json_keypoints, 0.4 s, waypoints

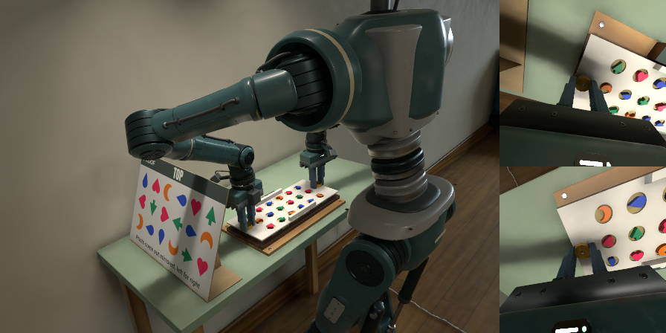R 316 -162 52, 1 -1 -100, 10 99 -1, 25. L 319 162 56, 0 0 -100, 12 -99 0, 25. Base. Camera -373 764 628, 68 -62 -40, -70 -71 -9
{"right": {"points": [314.4, -160.9, 172.0, 313.4, -184.2, 52.1, 318.0, -139.3, 51.9]}, "left": {"points": [319.2, 162.4, 176.0, 321.6, 139.8, 56.1, 316.4, 184.6, 56.0]}, "base": [0.0, 0.0, 0.000]}

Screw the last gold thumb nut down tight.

{"right": {"points": [314.5, -160.9, 170.9, 302.2, -170.2, 50.7, 329.6, -151.9, 51.1]}, "left": {"points": [320.5, 162.2, 176.0, 312.6, 147.6, 56.0, 328.2, 176.6, 56.0]}, "base": [0.1, 0.0, 0.000]}
